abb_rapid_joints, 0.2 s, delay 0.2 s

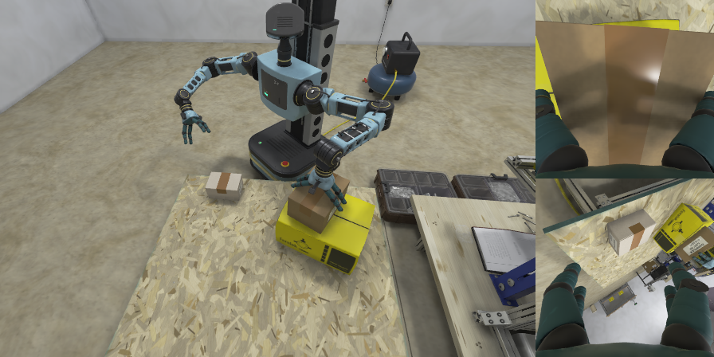R joints 60 65 -68 101 125 -50 -112, 502 -148 214, 18 81 -55, -66 52 55, 112, tips 19 -66 131, 19 66 131, -19 67 131, -19 -66 131. L joints 60 108 -56 104 101 -92 107, 334 532 265, 2 -2 -100, 31 -95 2, 112, tips 19 96 112, 19 -94 113, -19 -93 114, -19 94 113. Torso joints 192. Camera 801 874 1004, -38 -54 -75, -79 61 -3
T_ROB_R: MoveAbsJ [59.8,65.3,-68.1,101.5,124.8,-50.3,-111.8], vmax, fine, tool0;
T_ROB_R: g_MoveTo 111.7;
T_ROB_R: Set_thumb [18.6,-66.0,131.1];
T_ROB_R: Set_index [18.6,65.9,130.9];
T_ROB_R: Set_middle [-18.6,66.5,130.9];
T_ROB_R: Set_ring [-18.6,-65.9,131.1];
T_ROB_L: MoveAbsJ [60.1,107.6,-56.1,103.8,100.9,-91.7,107.4], vmax, fine, tool0;
T_ROB_L: g_MoveTo 111.7;
T_ROB_L: Set_thumb [18.6,95.6,111.7];
T_ROB_L: Set_index [18.6,-94.2,112.9];
T_ROB_L: Set_middle [-18.6,-93.0,113.9];
T_ROB_L: Set_ring [-18.6,94.0,113.1];
Set_torso [192.4];

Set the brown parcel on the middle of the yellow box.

T_ROB_R: MoveAbsJ [59.9,65.2,-68.2,101.5,124.6,-50.3,-111.6], vmax, fine, tool0;
T_ROB_R: Set_thumb [18.6,-65.8,131.2];
T_ROB_R: Set_index [18.6,66.6,131.1];
T_ROB_R: Set_middle [-18.6,66.8,131.0];
T_ROB_R: Set_ring [-18.6,-65.7,131.2];
T_ROB_L: MoveAbsJ [61.8,108.2,-59.5,97.5,98.6,-91.6,104.0], vmax, fine, tool0;
T_ROB_L: Set_thumb [18.6,91.6,114.7];
T_ROB_L: Set_index [18.6,-94.0,113.2];
T_ROB_L: Set_middle [-18.6,-95.0,111.9];
T_ROB_L: Set_ring [-18.6,91.7,114.5];
